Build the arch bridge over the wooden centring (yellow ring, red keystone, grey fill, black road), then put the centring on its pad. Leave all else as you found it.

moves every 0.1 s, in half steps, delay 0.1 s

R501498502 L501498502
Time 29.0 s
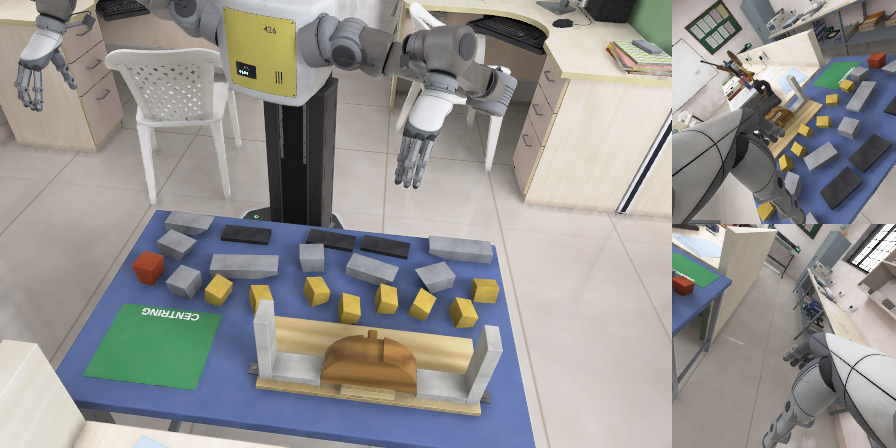C542 R333645528500600500460500408104t509490633i525612635m507613635r489613631e317590635 L546637454500600500540500592103t509510633i525388635m507387635r489387631e605634533

hold
Lr499511501
Lr499545493
Li501500500r500563468
Lr501552444
Lr502523451
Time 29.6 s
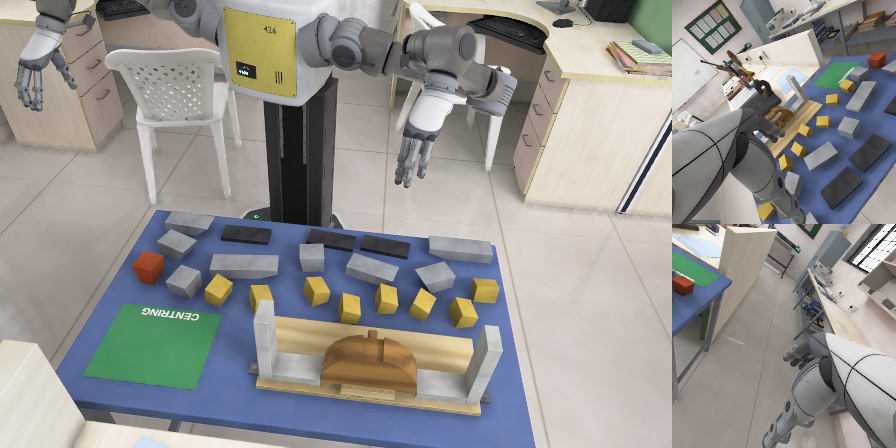C542 R333645528500600500460500408104t509490633i525612635m507613635r489613631e317590635 L546637454500600500540500592103t509510633i525388635m507387635r487434622e605634533

hold
Lr500500492
hold
R499496503 L499496503
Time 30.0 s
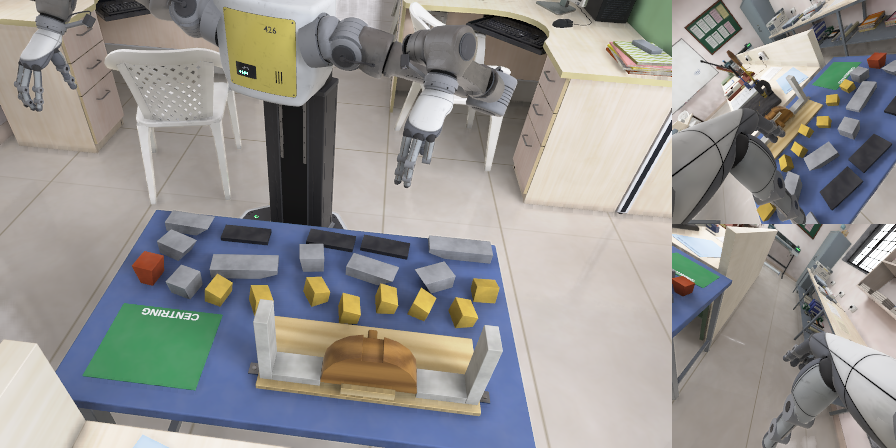C542 R333645528500600500460500408104t509490633i525612635m507613635r489613631e317590635 L546637454500600500540500592103t509510633i526388635m507387635r489457572e605634533

R499490503e500492500 L499490503e500490500
R499482503e499482498 L499480503e500480500
R501472502e499474498 L501470502e500472500
R502464503e499470498 L502464503e499466498
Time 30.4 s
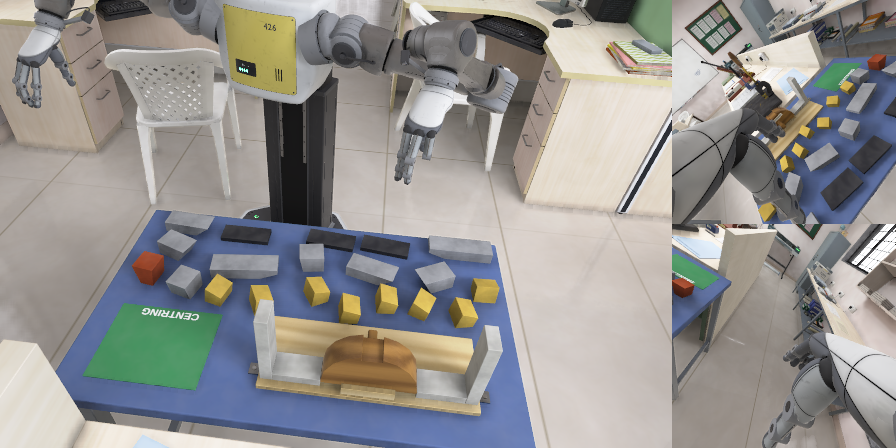C542 R333642528500600500460500408104t509490633i525612635m507613635r489613631e317588635 L545634454500600500540500592103t509510633i526388635m507387635r489457572e605632532

R501456502e499466498 L501456502e499460498
R499452503e499462498 L499450503e500454496
R499456503e499464498 L499456503e499456498
R499460503e499464498 L501460502e500460500
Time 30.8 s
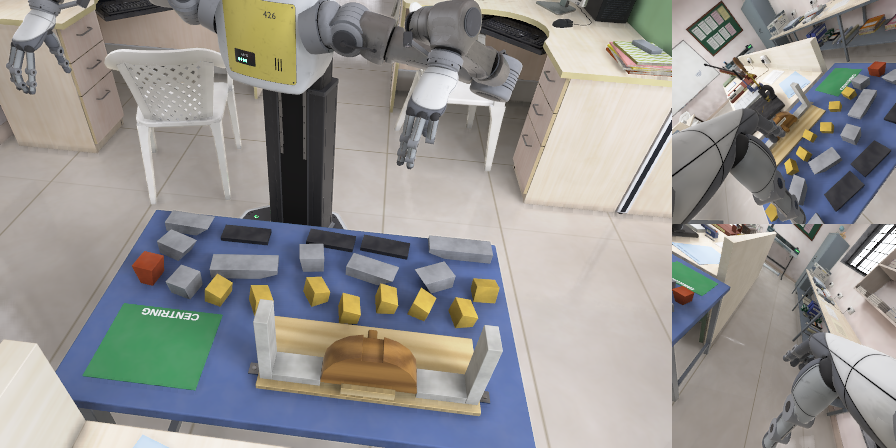C542 R333632528500600500460500408104t509490633i525612635m507613635r489613631e317580635 L545625454500600500540500592103t509510633i526388635m507387635r489457572e605624532

R501460502e498464497 L501460502e500462500
R501460502e499464498 L501458502e500460500
R501462502e499466498 L501460502e500460500
R499466503e499468498 L499466503e500466500
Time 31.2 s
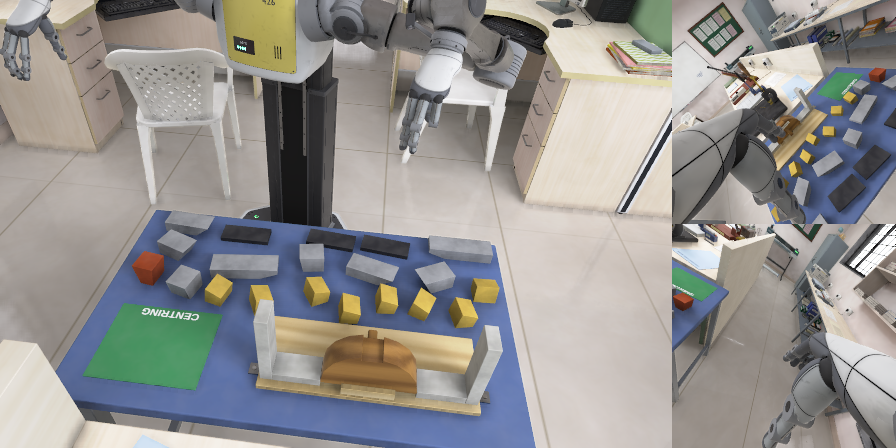C542 R333624528500600500460500408104t509490633i525612635m507613635r489613631e317572635 L545616454500600500540500592103t509510633i526388635m507387635r489457572e605616532

R499466503e497468499 L499466503e500466500
R499460503e497464499 L501460502e500460500
R502458503e499462498 L502458503e500458500
R502460503e499464498 L500460504e500460500
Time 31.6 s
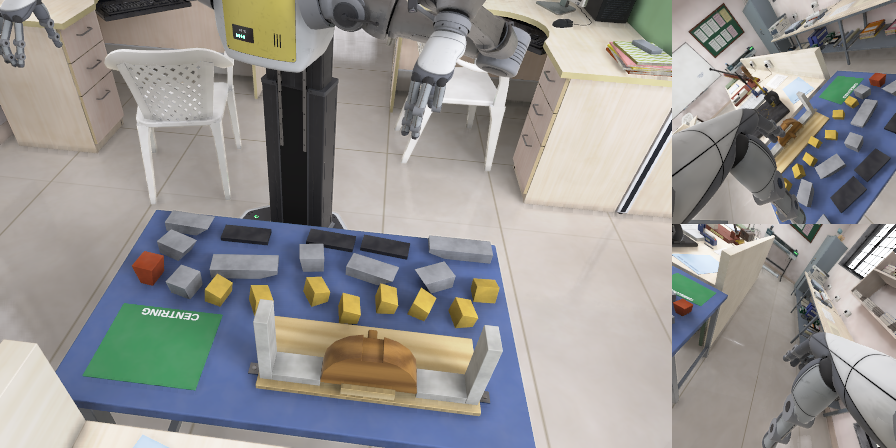C542 R333616528500600500460500408104t509490633i525612635m507613635r489613631e317564635 L545609454500600500540500592103t509510633i526388635m507387635r489457572e605608532

R501460502e498466497 L499460503e499462498
R499460503e498464497 L501460502e499460498
R499460503e499462498 L501460502e500460500
R499462503e499464498 L499460503e500460500
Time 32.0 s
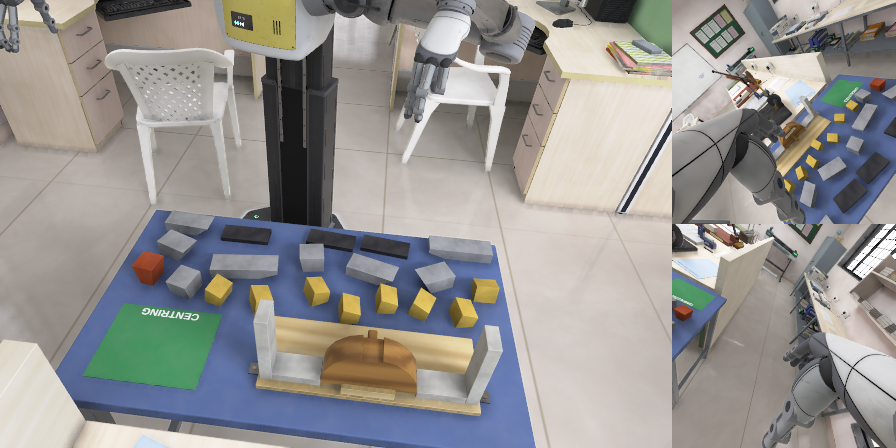C542 R333608528500600500460500408104t509490633i525612635m507613635r489613631e317556635 L545600454500600500540500592103t509510633i526388635m507387635r489457572e605599532

R501462502e498466497 L499460503e500460500
R501462502e498466497 L501462502e500462500
R501462502e499466498 L501462502e500462500
R500464504e499468498 L502464503e499464498
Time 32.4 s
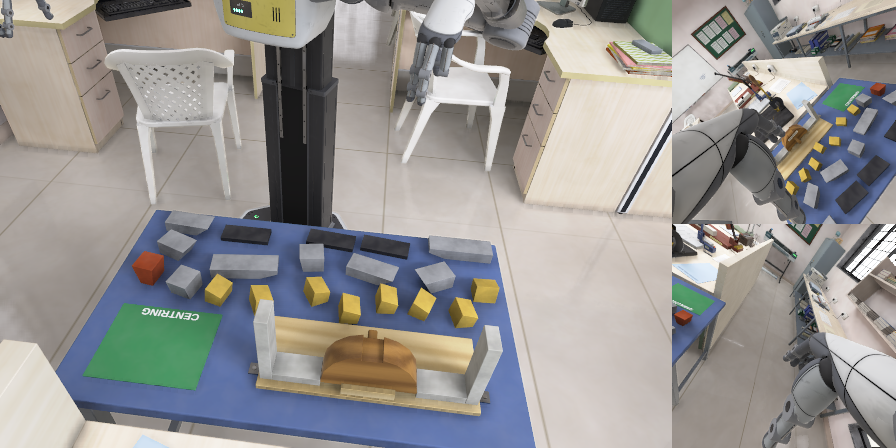C542 R333600528500600500460500408104t509490633i525612635m507613635r489613631e317548635 L545592454500600500540500592103t509510633i526388635m507387635r489457572e605591532

R500460504e497466499 L500460504e499462498
R499456503e498460497 L499456503e499458498
R501458502e498460497 L499458503e500456500
R501460502e499462498 L501460502e500458500
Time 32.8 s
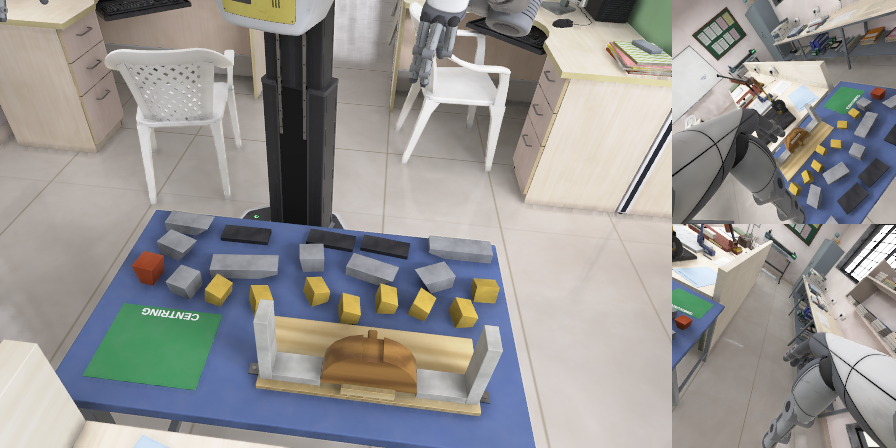C542 R333591528500600500460500408104t509490633i525612635m507613635r489613631e317539635 L545584454500600500540500592103t509510633i526388635m507387635r489457572e605583532

R499462503e499466498 L501460502e500460500
R499460503e499466498 L501460502e499462498
R500464504e498466497 L500462504e500464500
R502464503e496464497 L500464504e500464500
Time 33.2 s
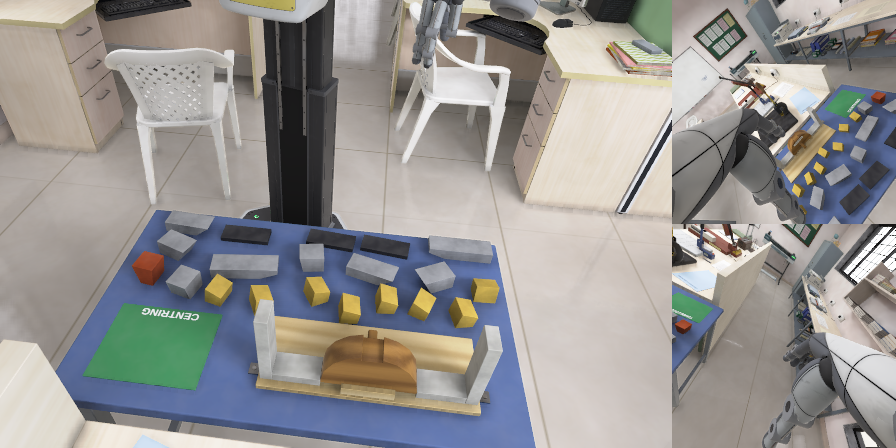C542 R333583528500600500460500408104t509490633i525612635m507613635r489613631e317531635 L545576454500600500540500592103t509510633i526388635m507387635r489457572e605574532

R501468502e496462497 L499468503e499464503
R499476503e498474497 L501476502e501472502
R499486503e499488498 L502486503e501484502
hold
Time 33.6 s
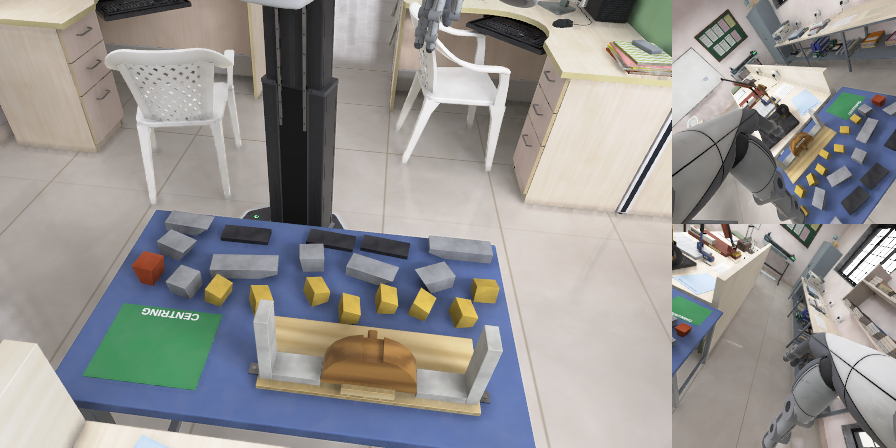C542 R333578528500600500460500408104t509490633i525612635m507613635r489613631e317523635 L546570454500600500540500592103t509510633i526388635m507387635r489457572e605567533

L499496503
hold
hold
hold
B506504500
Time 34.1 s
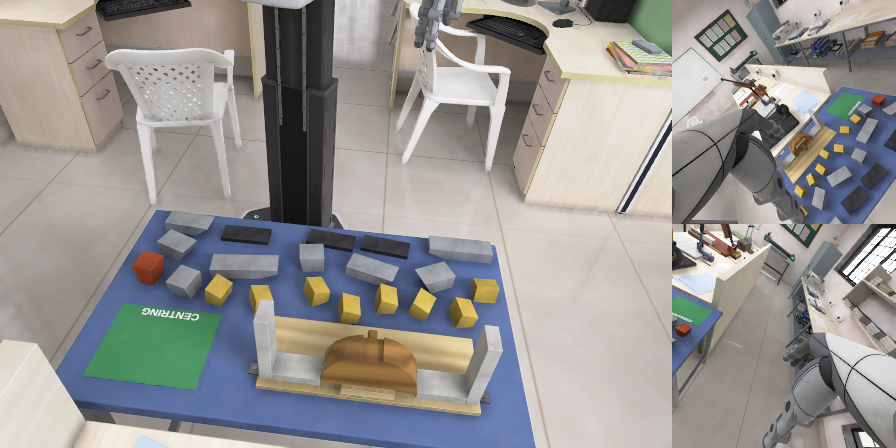C542 R333577528500600500460500408104t509490633i525612635m507613635r489613631e317523635 L545570454500600500540500592103t509510633i526388635m507387635r489457572e605567533

B517512500
R503500496 B529521500
B539528500
B543531500
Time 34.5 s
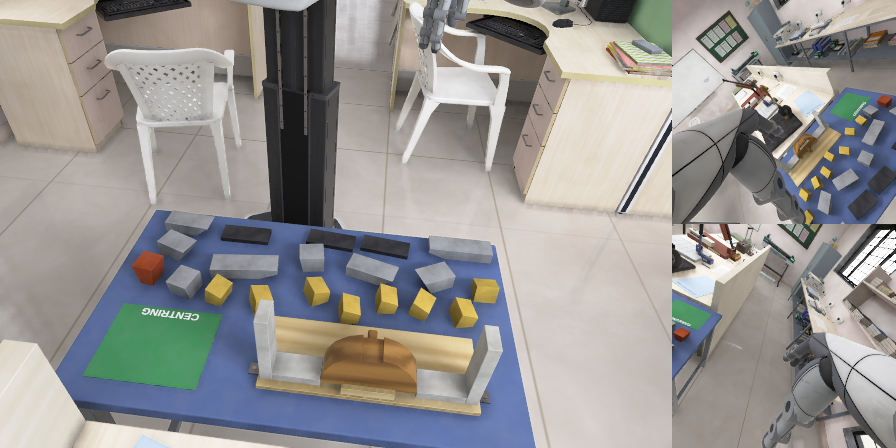C542 R335577520500600499460500408104t509490633i525612635m507613635r489613631e319523627 L547569446500600499540501592103t509510633i526388635m507387635r489457572e607567525

B541530500
B534525500
B523517500
hold
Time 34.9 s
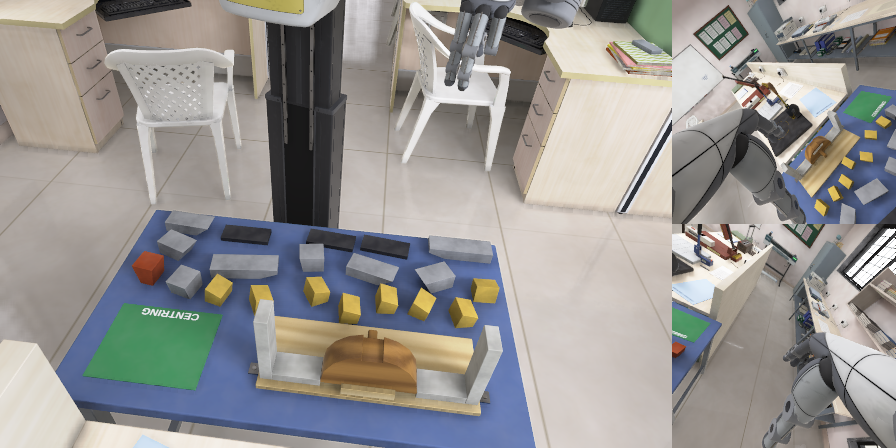C542 R340578496500600501460501408104t509490633i525612635m507613635r489613631e323523607 L553571421500600501540499592103t509510633i526388635m507387635r489457572e612567504

hold
hold
hold
hold
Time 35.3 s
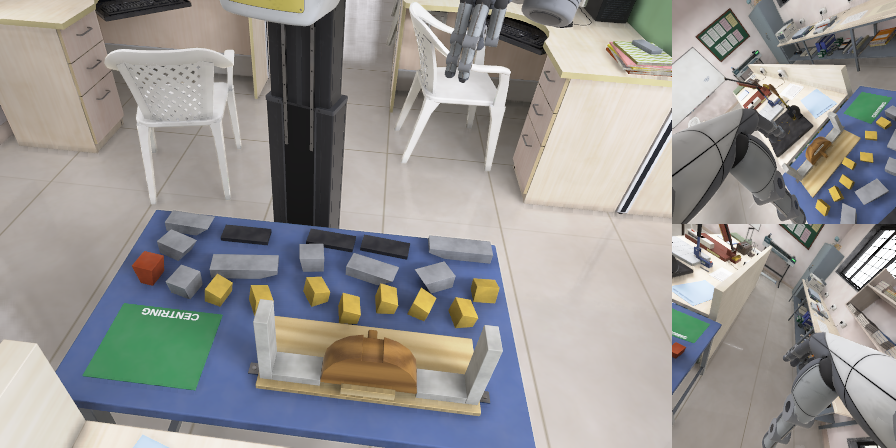C542 R340577499500600500460500408104t509490633i525612635m507613635r489613631e325521605 L552569425500600499540500592103t509510633i526388635m507387635r489457572e612567502

hold
hold
hold
hold
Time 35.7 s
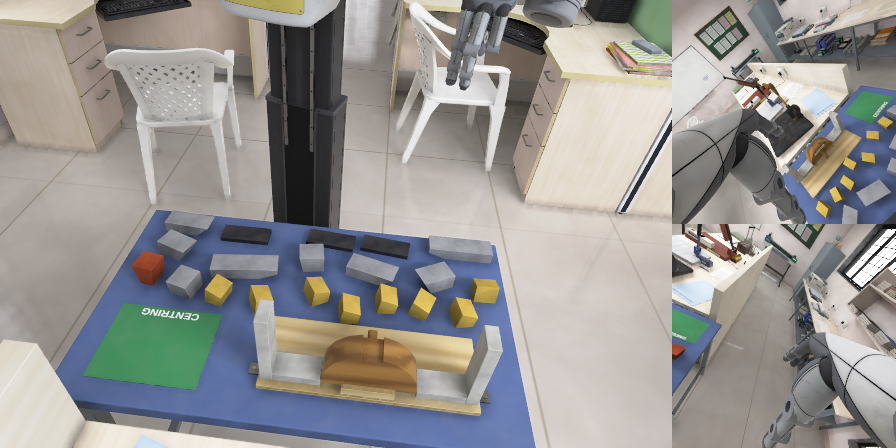C542 R340578496500600500460500408104t509490633i525612635m507613635r489613631e324523604 L552570422500600501539499592103t509510633i526388635m507387635r489457572e612567501

hold
hold
L502506495501498502500
L512518489500492504500e496520500
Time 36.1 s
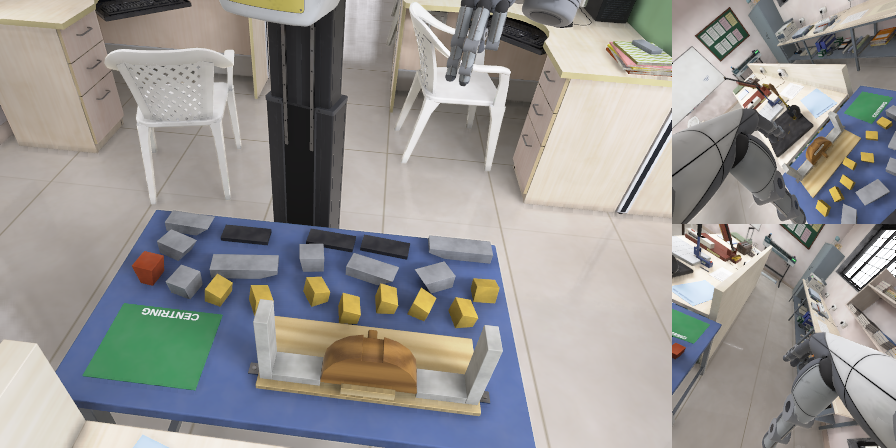C542 R340577497500600500460500408104t509490633i525612635m507613635r489613631e324523604 L552570423500600500539500592103t509510633i526388635m507387635r489457572e612567501

L523536483502484508500e492544502
L531556478504476511500e485566502
L535578472505468513500e480582504
L530602467506464515500e469596506
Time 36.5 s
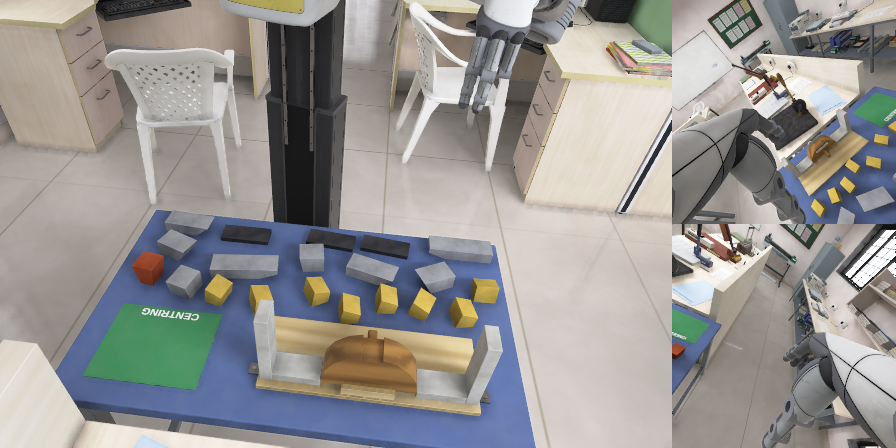C542 R340577497500600500460500408104t509490633i525612635m507613635r489613631e324523604 L557579418493600502526500596103t509510633i526388635m507387635r489457572e610576502

L522624465509460516500e455612505
L505644468512458514500e439622502
L484658475514460513500e423626501
L462664480513462511500e408628503
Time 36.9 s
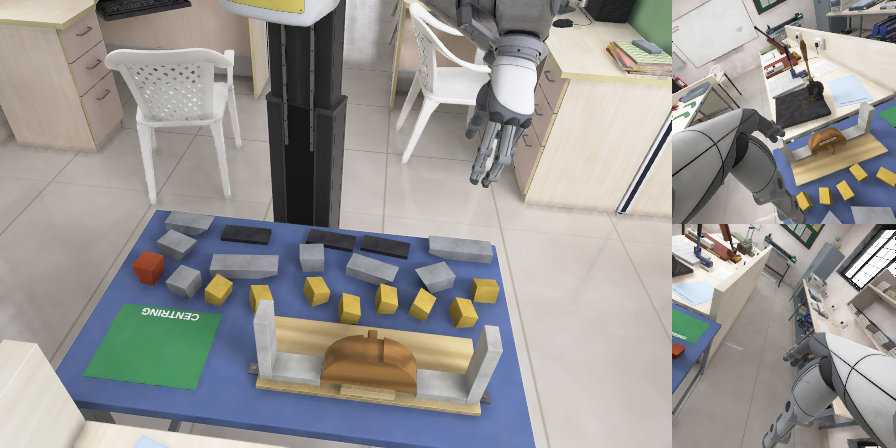C542 R340577497500600500460500408104t509490633i525612635m507613635r489613631e324523604 L560607411480598507498493600103t509510633i526388635m506387635r489457572e601599503

L436662487511468508500e395622504
L412656494510474501500e384612505
L405642493501490493500e380596510
L407626492492508482500e380582518
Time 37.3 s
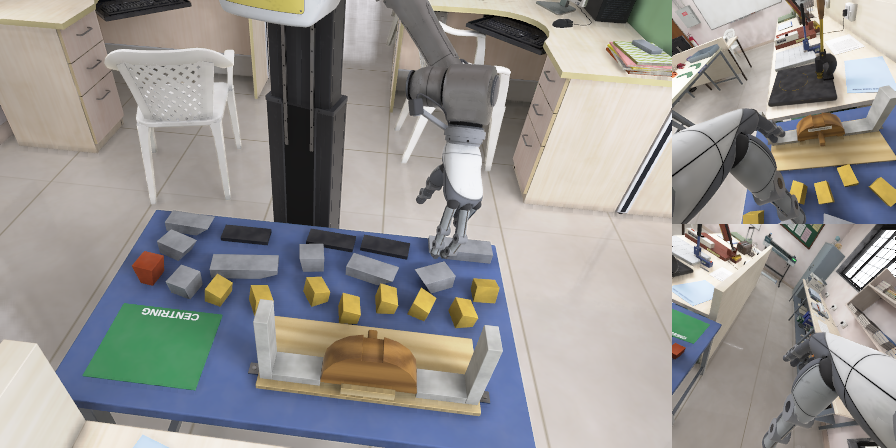C542 R340577497500600500460500408104t509490633i525612635m507613635r489613631e324523604 L545641408474596510477484596103t509510633i526388635m506387635r489457572e580624504

L410606495487518477500e385568520
L410586499486522476500e394556520
L416566501487522477500e408542519
L427546504489520481500e424528515
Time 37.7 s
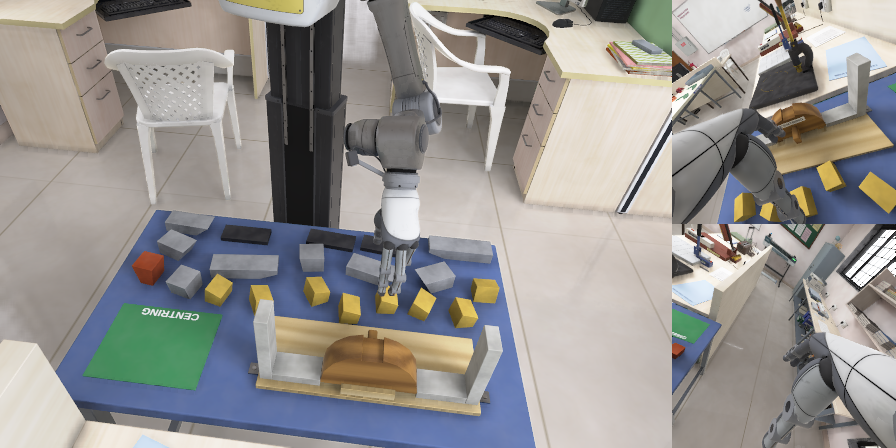C542 R340577497500600500460500408104t509490633i525612635m507613635r489613631e324523604 L526663406490599505488494599103t509510633i526388635m506387635r489457572e556639508

L443530504492516486500e442518511
L463516504495510491500e463512507
L486506503
hold
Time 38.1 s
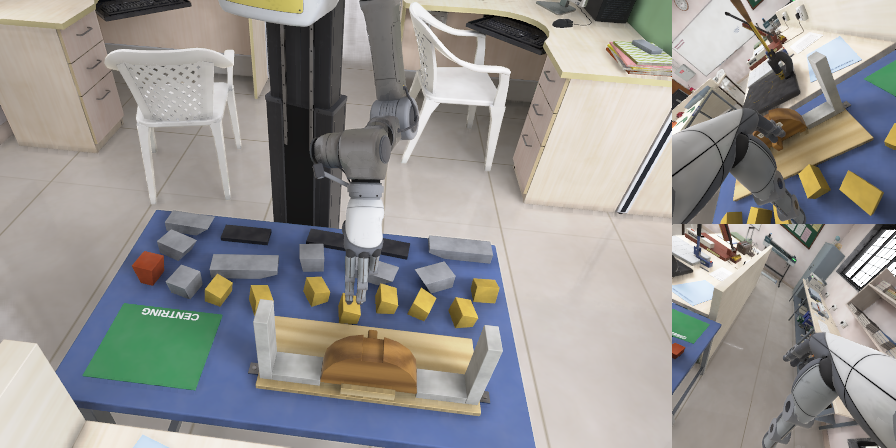C542 R339577497500600500460500408104t509490633i525612635m507613635r489613631e324523604 L516669407500600500498500600103t509510633i526388635m506387635r489457572e544644511

L504500503500500500500
hold
L503500501
hold
L503500501t501496501i500503501m500502500
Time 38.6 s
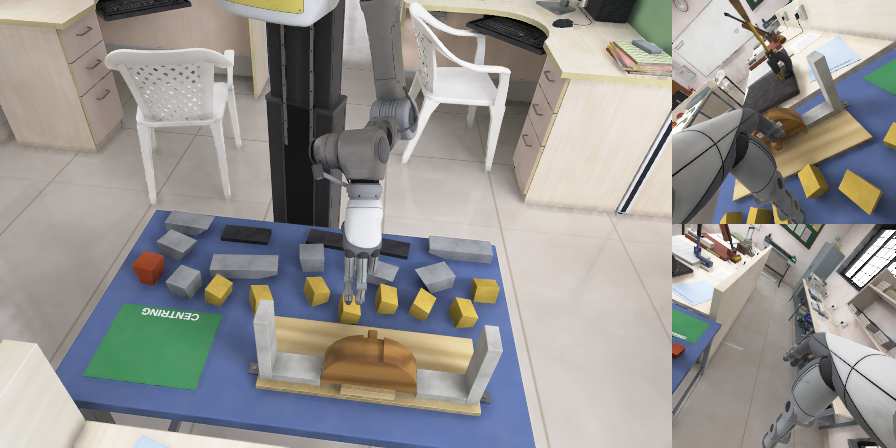C542 R340577497500600500460500408104t509490633i525612635m507613635r489613631e324523604 L516669407500600500498500600103t509510633i526388635m506387635r489457572e543644511

L503508501t501492501i500507501m500506500
L504520503t502490500i500509500m500509500
L502536503t502490500i500510500m500510500
L502548503t502490500i500509499m500511500
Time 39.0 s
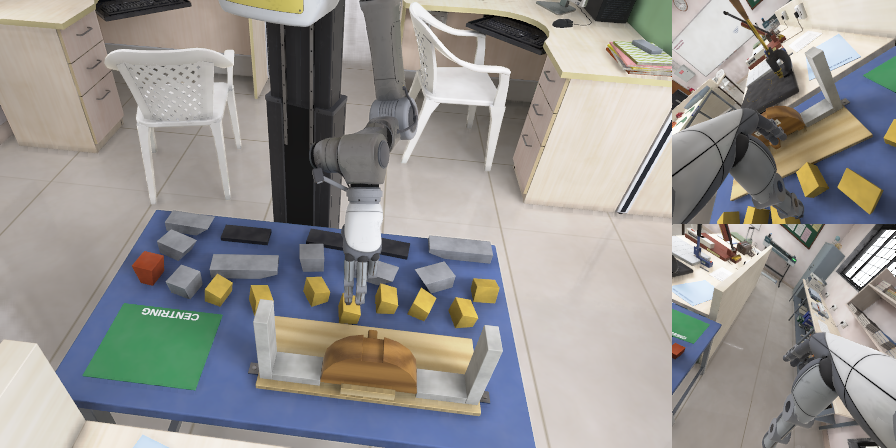C542 R340577497500600500460500408104t509490633i525612635m507613635r489613631e324523604 L516672407500600500498500600088t510500634i526397636m506395635r489457572e543644512

L503554501t501496500i500504500m500505500
L504550503t501496500i500504500m500505500
L504536503t500498500i500501500m500501500
L504522503t500486500i499508500m500507500r500500498
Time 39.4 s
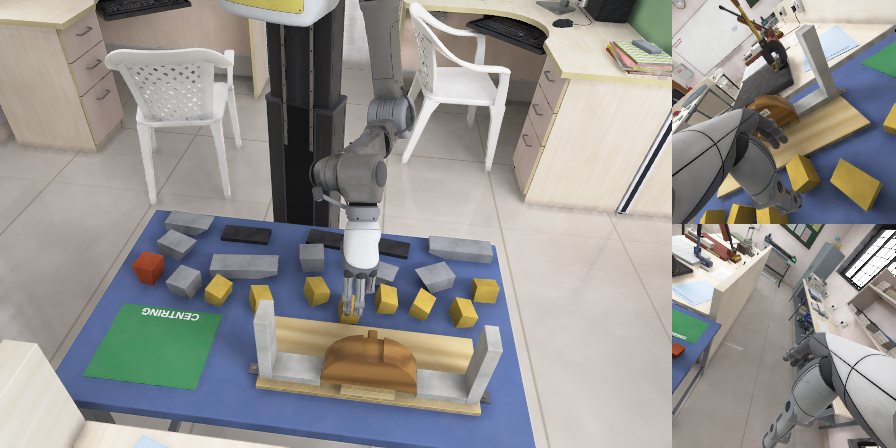C542 R340577497500600500460500408104t509490633i525612635m507613635r489613631e324523604 L516683407500600501498499600073t511493634i526404636m506403635r489457572e542645515

Lt500499500i500501500m500502500r500500499
Li500501500
Lr500500501
hold
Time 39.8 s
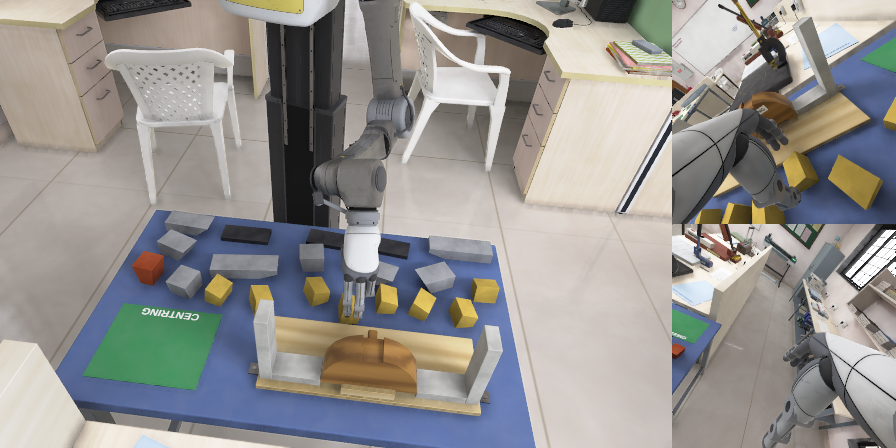C542 R340577497500600500460500408104t509490633i525612635m507613635r489613631e324523604 L516685407500600500498500600067t512490634i525407636m506406635r489457571e542645516

hold
hold
L503498501
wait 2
L503506501t500499500m500501500
L503516501t501496500i500504500m500504500
L501528502t501492500i500507500m500508500
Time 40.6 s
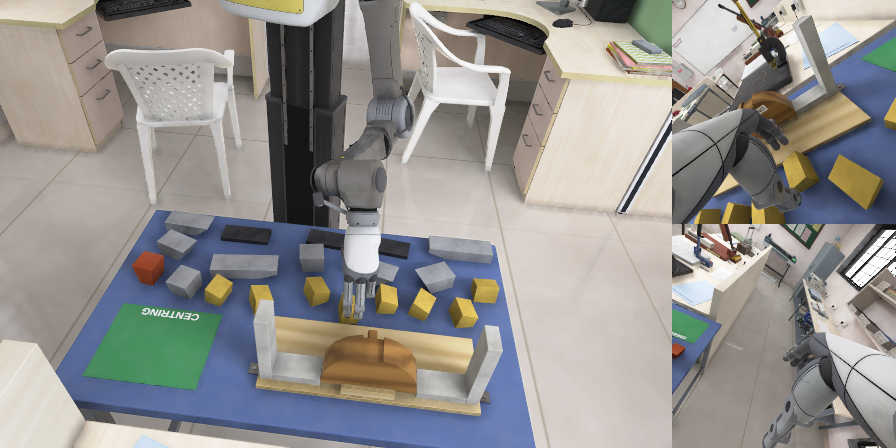C542 R340577497500600500460500408104t509490633i525612635m507613635r489613631e324523604 L516686407500600500498500600068t512491634i525407636m506406635r489457571e542645516

L501536502t502490500i500510500m500510500
L501532502t502489500i500510500m500511500
L503520501t502490500i500510500m500511500
L503508501t500497500i500503500m500502500r500500499
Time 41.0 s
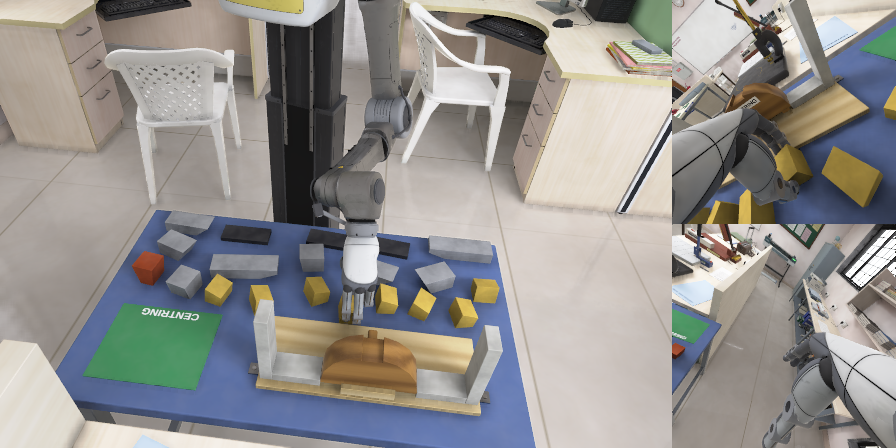C542 R340577497500600500460500408104t509490633i525612635m507613635r489613631e324523604 L516692407500600500498500600045t514480634i525419636m506418635r489457571e541645516

L503504501t500488498i499504499m500504498r500500497
Lt501479495i499508498m500507497
Lt501479495i499509498m500509497r500500497
Lt502478495i499513498m500512497r500500497
Lt501478495r500500497
